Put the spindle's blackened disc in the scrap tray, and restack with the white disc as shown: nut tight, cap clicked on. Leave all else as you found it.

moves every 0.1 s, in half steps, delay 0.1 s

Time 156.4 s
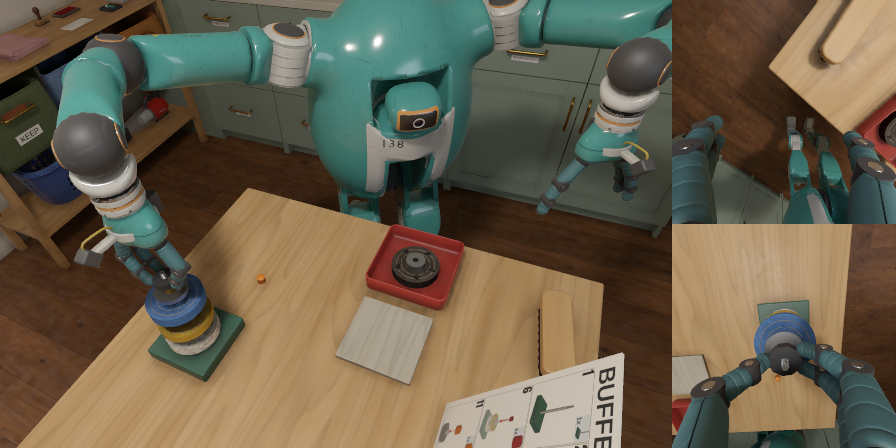C545 R426625352500600499422500563026t500478645i512521646m488521646e403575423 L595633392501600500402501478126t500575645i512426647m488426647e645588445

R498500498502618500500e504494498
R498500498502618500500
R498500498500616500500
R498500500500616500500
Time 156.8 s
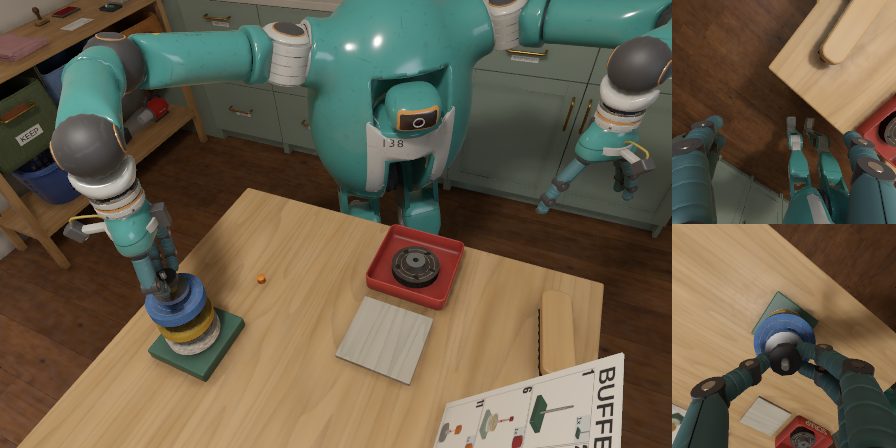C545 R426625352499600500499500600026t500478645i512522646m488522646e404575423 L595633392501600500402501478126t500575645i512426647m488426647e645588445

R498500500500618500500
R498500500500618500500e500494502
R498500500500618500500
R498500500502618500500
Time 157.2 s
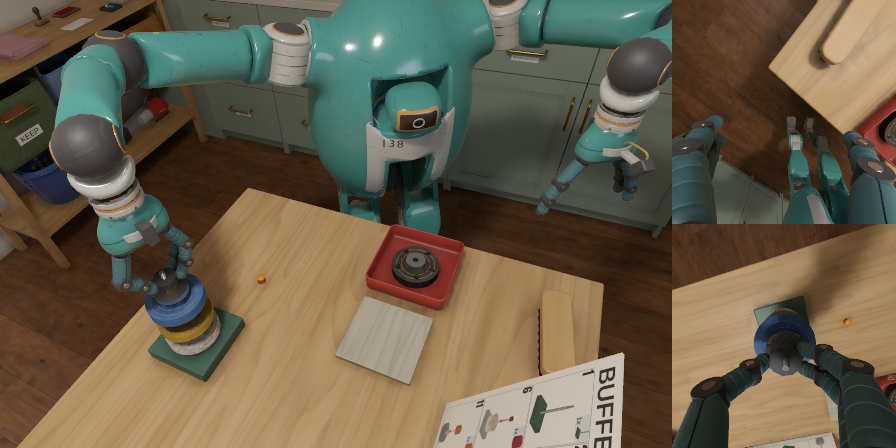C545 R426625352499600500577501564026t500478645i512522646m488522646e404574423 L595634392501600500402501478126t500575645i512426647m488426647e645588445

R498500500502618500500
R498500502500618500500
R500500502500618500500e500492504
R500500500500618500500
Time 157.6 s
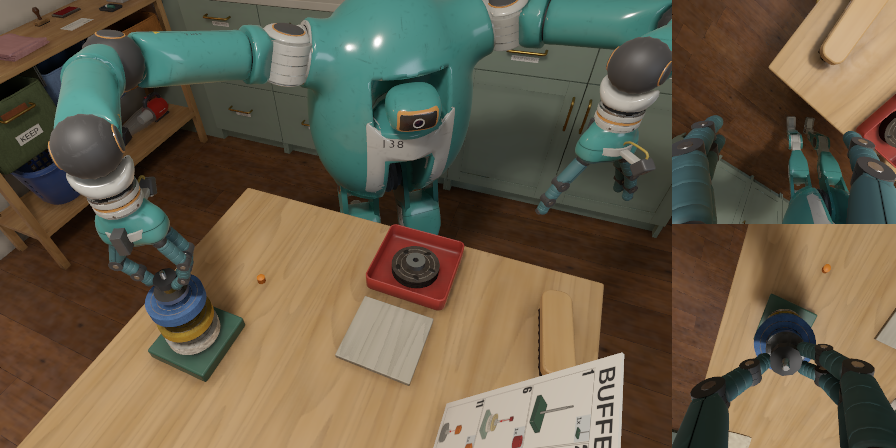C545 R425625352500600500598500481026t500478645i512522646m488522646e404573423 L595633392501600500402501478126t500575645i512426647m488426647e645588445

R500500500500616500500
R500500500500610500500
R500500500500570500500
hold
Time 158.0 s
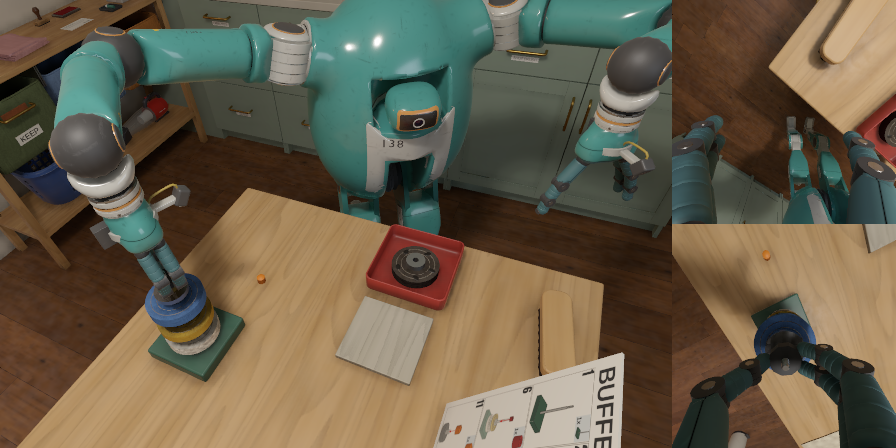C545 R426625353500600500561500420026t500478645i512522646m488522646e404573424 L595633392501600500402501478126t500575645i512426647m488426647e645588445

hold
hold
R500500500500494500500t500505499i500495499m500496499
R500500500500488500500t500499500i500499500m500499500
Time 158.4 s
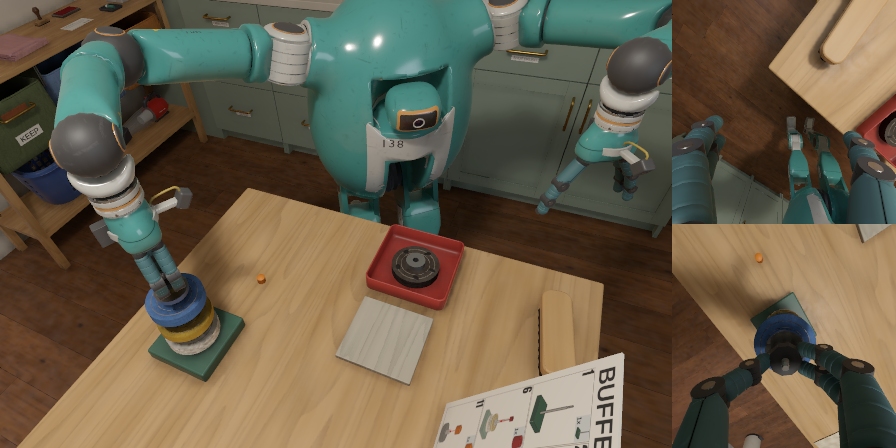C545 R426625353500600500561500421027t500478645i512522647m488522646e404573424 L595633392501600500402501478126t500575645i512426647m488426647e645588445

R500500500500478500500t500499500i500502500m500502500
R500500500500462500500t500498500i500503500m500503500
R500500500500432500500t500497500i500504500m500504500
R500500500500404500500t500494500i500505500m500505500
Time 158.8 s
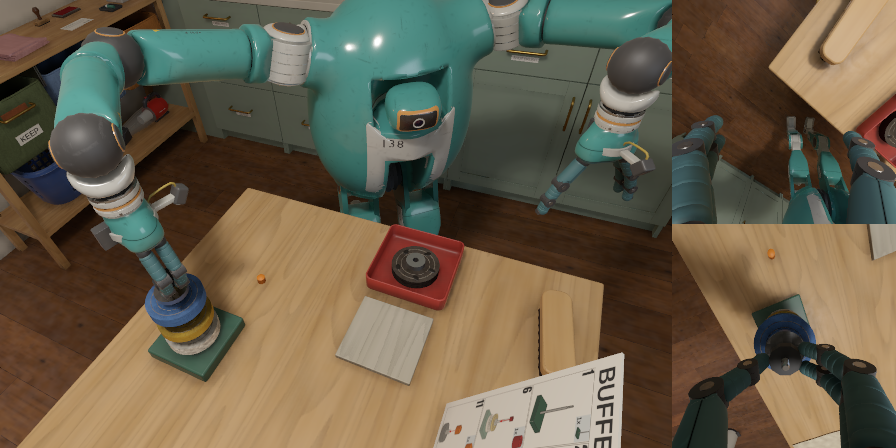C545 R426625352500600500582500443032t500475645i512525647m488525646e404573424 L595633392501600500402501478126t500575645i512426647m488426647e645588445

R500500498500390500500t500494500e502496500
R500500498500386500500t500496500i500503500
R500498498500388500500
R498498500500388500500
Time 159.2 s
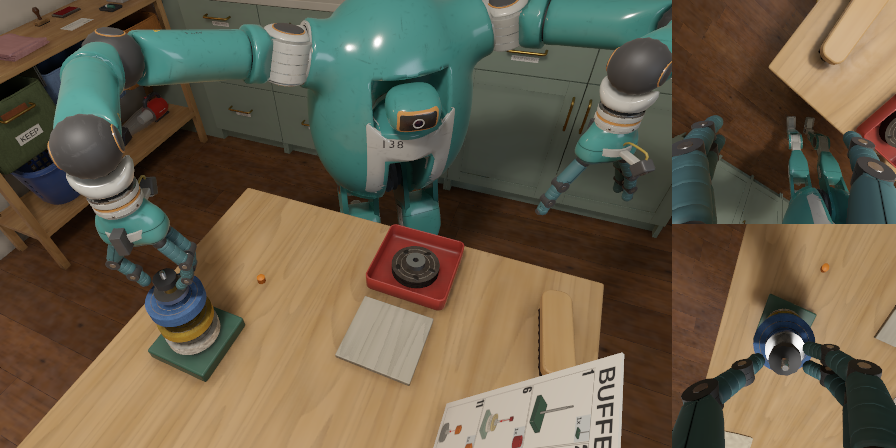C545 R426625352500600501597500523042t500470645i512529647m488529646e404573423 L595633392501600500402501478126t500575645i512426647m488426647e645588445

R500500498498388500500
R500500498498386500500
R502500498500388500500
R502500498500388500500
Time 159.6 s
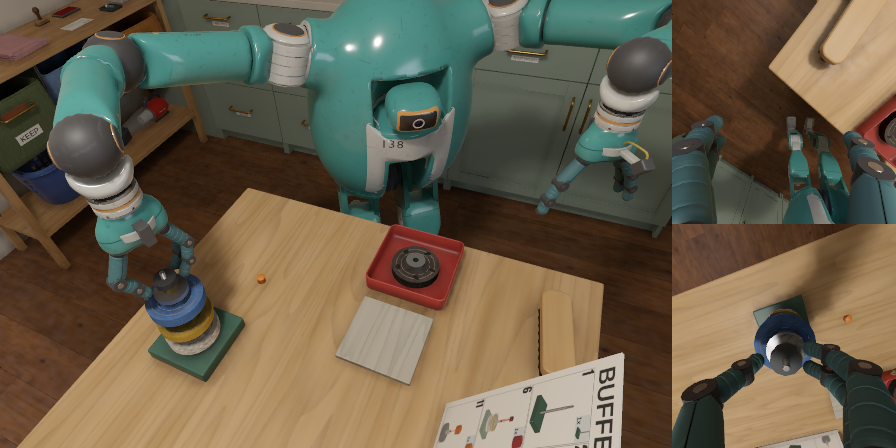C545 R426625352500600500547500588042t500470645i512529647m488529646e404575423 L595633392501600500402501478126t500575645i512426647m488426647e645588445

R502500500498388500500e500496502
R502500500498388500500
R500500500498388500500
R500504500500388500500
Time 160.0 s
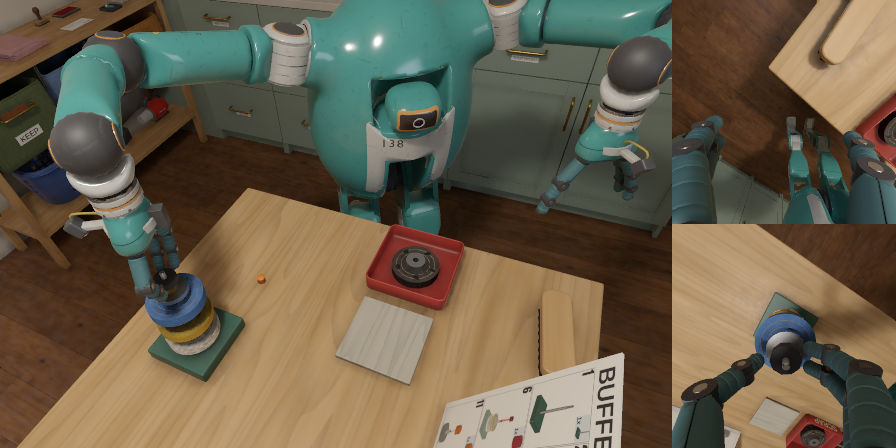C545 R426625352500600500466500594042t500470645i512529647m488529646e404575423 L595633392501600500402501478126t500575645i512426647m488426647e645588445

R502500500500388500500
R502498502500388500500
R500498502498388500500
R500500502498386500500e498496504
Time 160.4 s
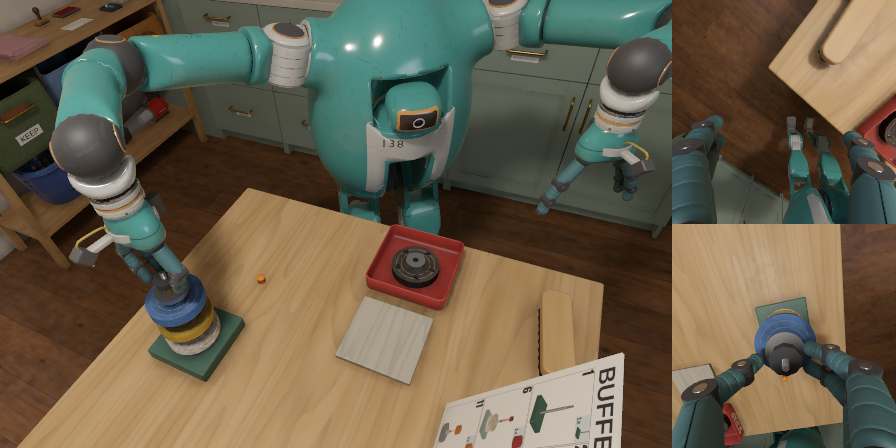C545 R426625352500600500407500536042t500470645i512529647m488529646e404576423 L595633392501600500402501478126t500575645i512426647m488426647e645588445

R500502502500388500500
R500500502500388500500
R500500502498388500500
R498500502498388500500
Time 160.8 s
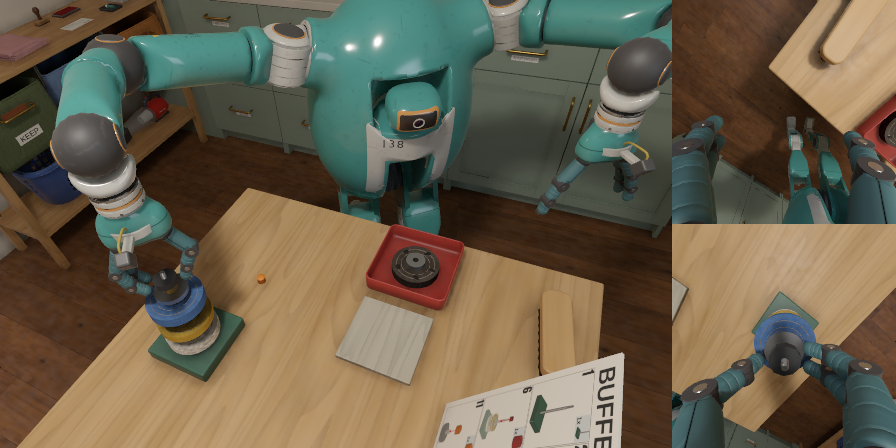C545 R426625352500600499411500455042t500470645i512529647m488529646e403576423 L595633392501600500402501478126t500575645i512426647m488426647e645588445

R498500500500386500500
R498500500500388500500
R500500500500388500500e502496498
R500500500500394500500
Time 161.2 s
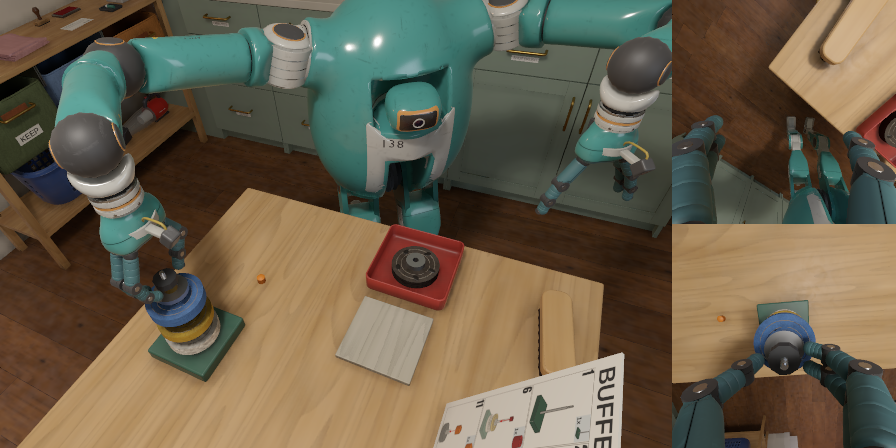C545 R426625353500600500475500403042t500470645i512529647m488529646e403576423 L595633392501600500402501478126t500575645i512426647m488426647e645588445

R500498500500434500500
hold
hold
hold
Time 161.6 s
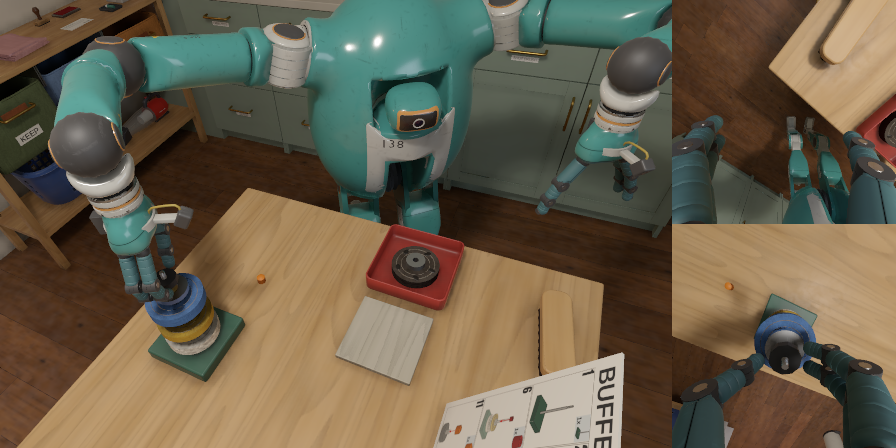C545 R426625353500600500504500400042t500470645i512529647m488529646e403576423 L595633392501600500402501478126t500575645i512426647m488426647e645588445

R500500500500504500500t500508500i500491500m500492500
R500500500500512500500t500512500i500488500m500488500
R500500500500532500500t500512500i500487500m500488500
R500500500500558500500t500501500i500498499m500499500
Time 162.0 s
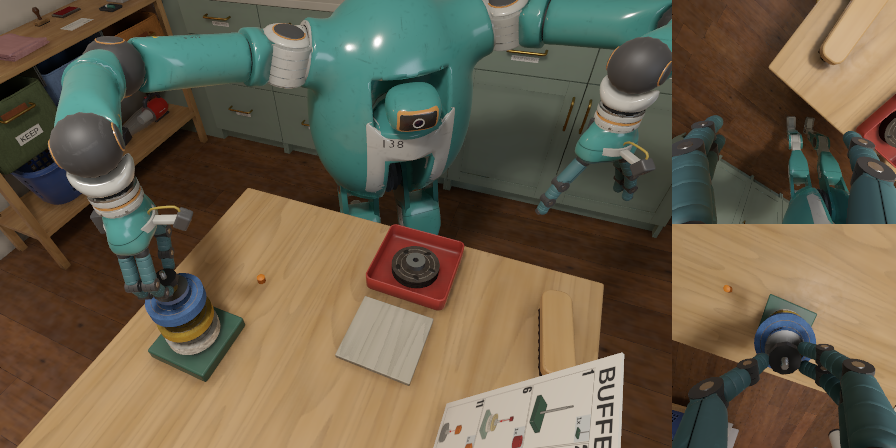C545 R426625352500600500492500400028t500477646i512522648m488522647e403576423 L595633392501600500402501478126t500575645i512426647m488426647e645588445

R502502500500584500500t500504498i500497498m500498499
R502502500500604500500t500509496i500493497m500494497
R500502500500614500500t500511496i500492497m500492497
R500500500500618500500t500512496i500490497m500490497
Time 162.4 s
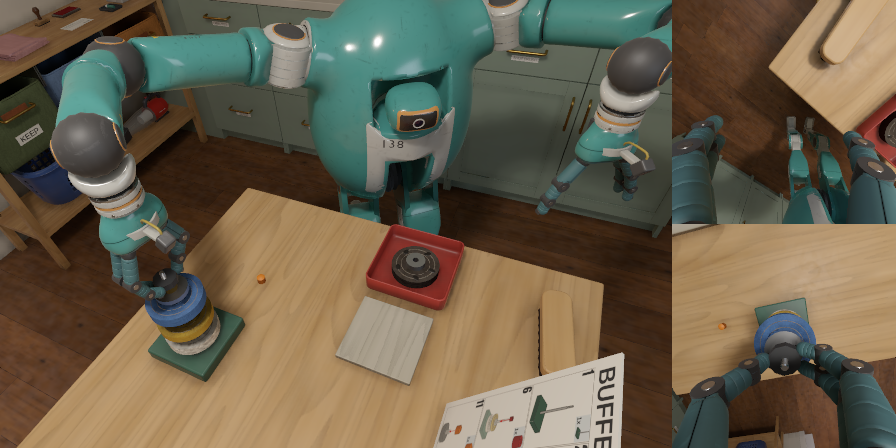C545 R426625352500600500428500431027t500477645i512521646m488521646e403576423 L595633392501600500402501478126t500575645i512426647m488426647e645588445

R500500498500618500500e502494500
R500500498500618500500
R500500498500618500500
R500500498502618500500
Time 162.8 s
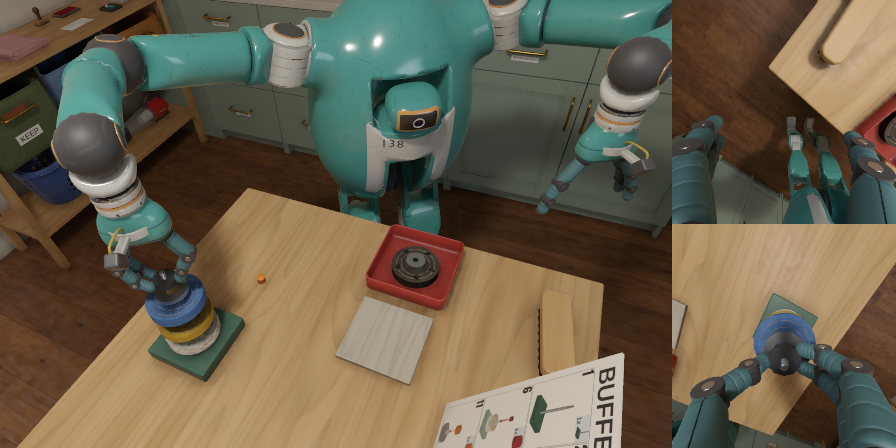C545 R426625352500600499401500512026t500477645i512520646m488521646e403576423 L595633392501600500402501478126t500575645i512426647m488426647e645588445

R500500498502618500500
R500500498500618500500e502494500
R498500498500618500500
R498500498500618500500
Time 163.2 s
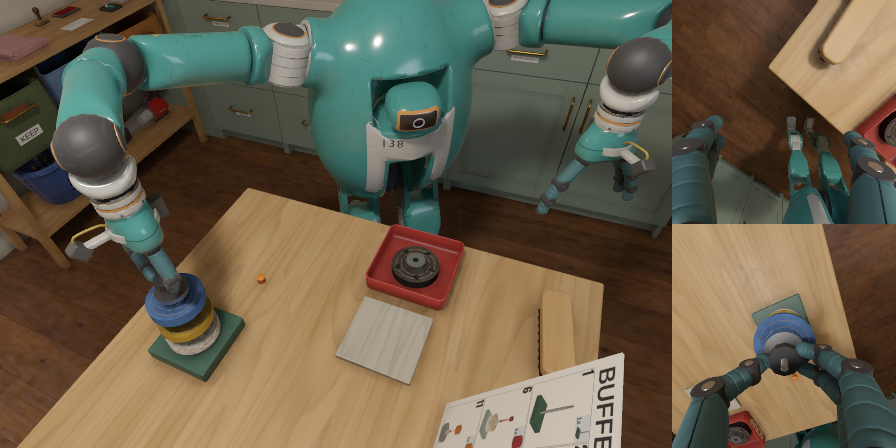C545 R426625352500600500446500584026t500478645i512521646m488521646e404575423 L595633392501600500402501478126t500575645i512426647m488426647e645588445

R498500498500618500500
R498500498500620500500
R498500498500618500500e502492500
R498500498502618500500
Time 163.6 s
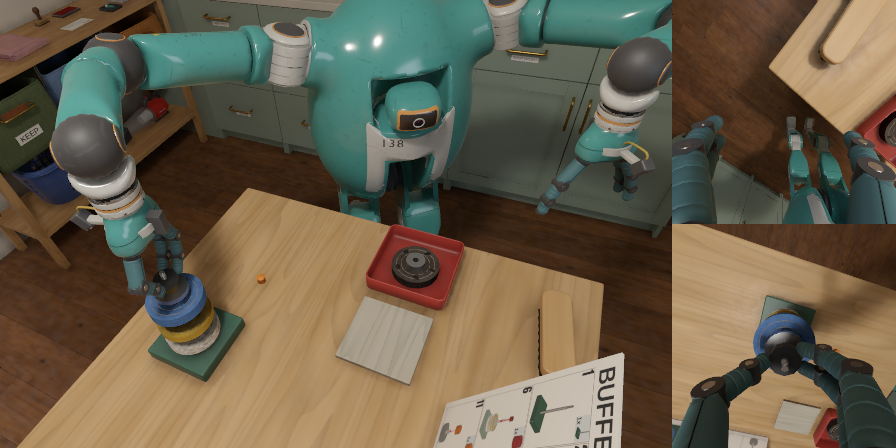C545 R426626352500600500532500595026t500478645i512521646m488521646e404574423 L595633392501600500402501478126t500575645i512426647m488426647e645588445

R498500498500618500500
R498500500500618500500
R498500500500618500500
R498500500502618500500
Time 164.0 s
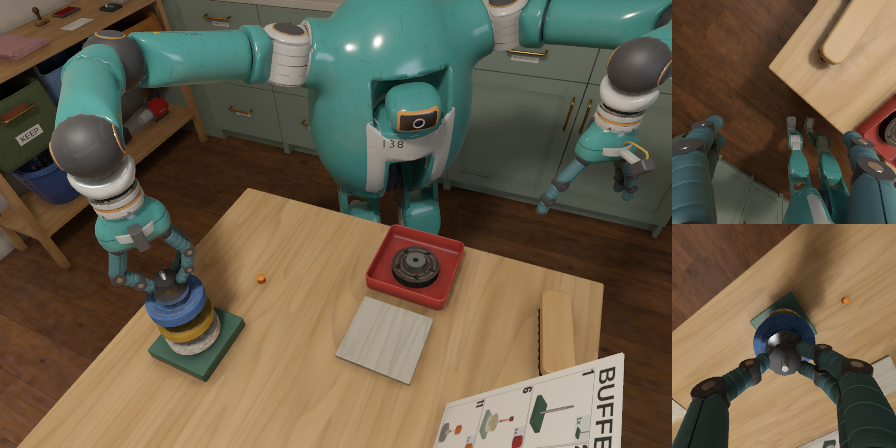C545 R426626352500600500593500535026t500478645i512521646m488521646e404574423 L595633392501600500402501478126t500575645i512426647m488426647e645588445

R498500500502618500500e502492502
R498500500500618500500
R498500500500618500500
R498500500500618500500
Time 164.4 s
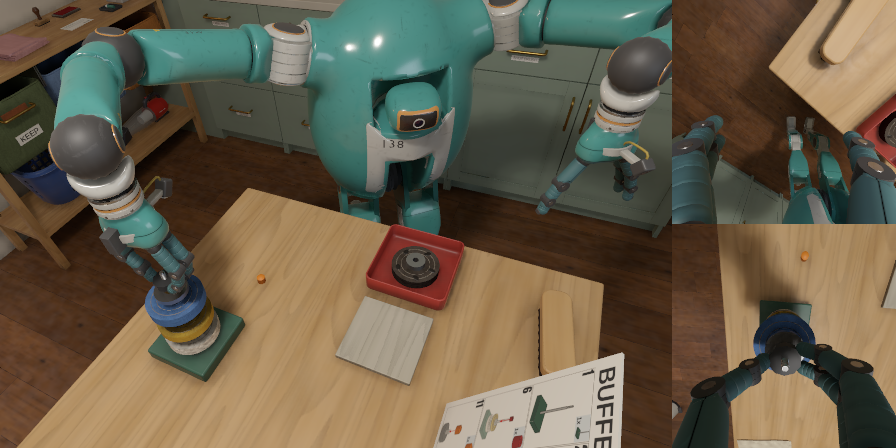C545 R426626352500600500587500450026t500478645i512521646m488521646e404573424 L595633392501600500402501478126t500575645i512426647m488426647e645588445

R500500500500592500500
R498500500500544500500
R498500500
R498500500500502500500
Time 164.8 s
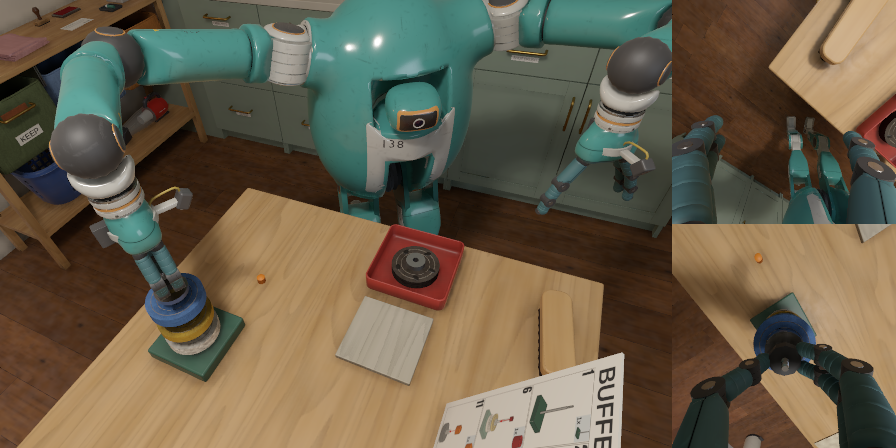C545 R426626352500600500559500419026t500478645i512521646m488521646e404573424 L595633392501600500402501478126t500575645i512426647m488426647e645588445

hold
hold
R498500500500494500500t500506498i500495499m500495499
R498500500500486500500t500499500i500499500m500499500
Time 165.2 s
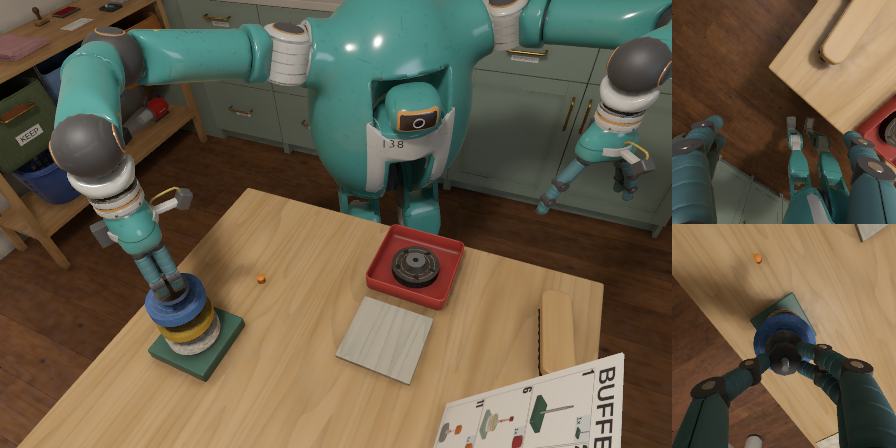C545 R426626352500600500560500420026t500478645i512521647m488521646e404573424 L595633392501600500402501478126t500575645i512426647m488426647e645588445

R498500500500476500500t500498500i500501500m500501500
R498500500500462500500t500497500i500503500m500503500
R500500500500432500500t500497500i500504500m500504500
R502500500500404502500t500495500i500506500m500506500e502500498
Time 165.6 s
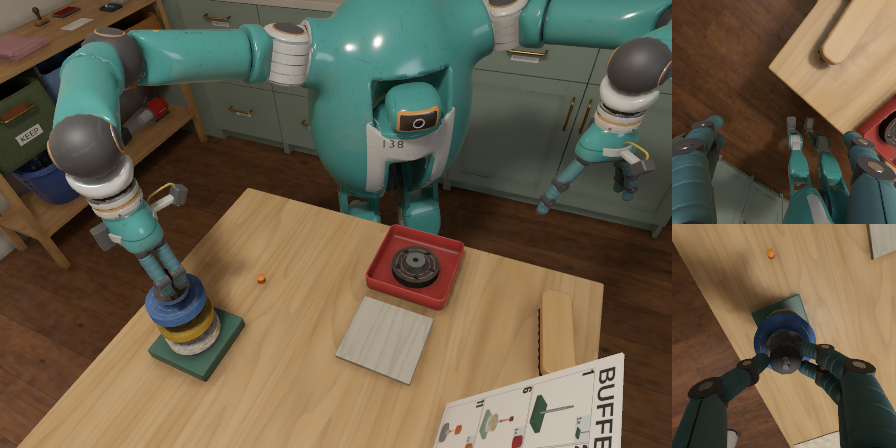C545 R425626352500600500582500443033t500475645i512524647m488524647e404573424 L595633392501600500402501478126t500575645i512426647m488426647e645588445

R502500500500390502500
R500500500500388500500t500497500
R500502498500388500500
R500498496500386500500t500499500e502500498
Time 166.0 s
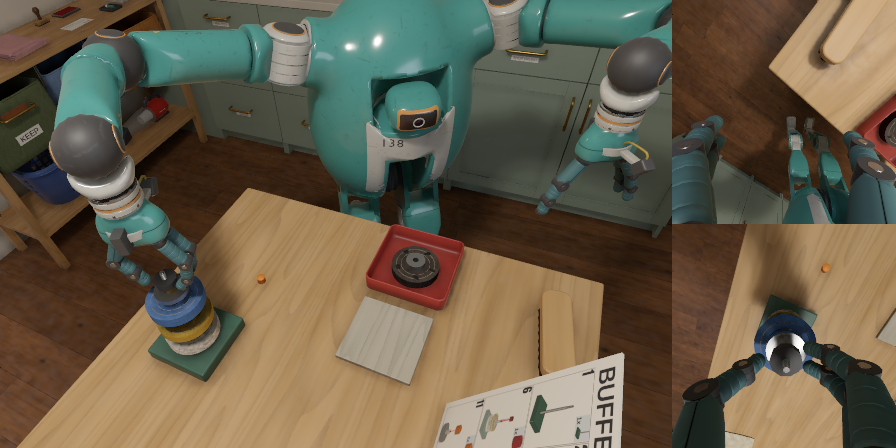C545 R425626352500600500597500523042t500471645i512529647m488529647e404574423 L595634392501600500402501478126t500575645i512426647m488426647e645588445

R500500498500388500500
R502500498500388500500
R502500498500388500500
R502500498498388500500
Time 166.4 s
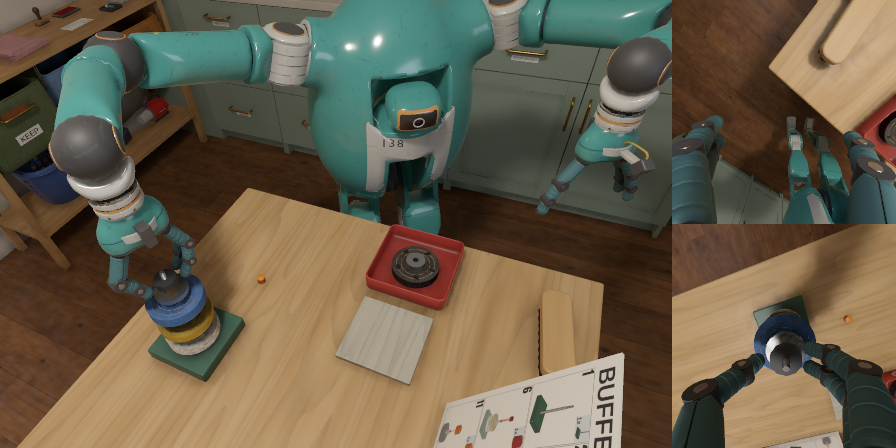C545 R426625352499600500548500588042t500470645i512529647m488529647e404575423 L595633392501600500402501478126t500575645i512426647m488426647e645588445

R500500500498388500500e498496504
R500500502500388500500
R502498500500388500500
R502500500500388500500
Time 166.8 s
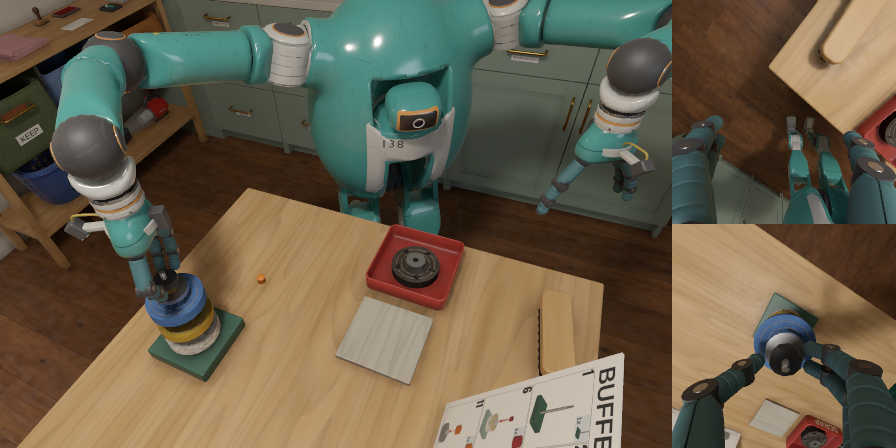C545 R426625352499600500466500594042t500470645i512529647m488529647e404575423 L595633392501600500402501478126t500575645i512426647m488426647e645588445

R500502500500386500500
R500500502500386500500
R500500502500388500500
R502500502498388500500e498496504
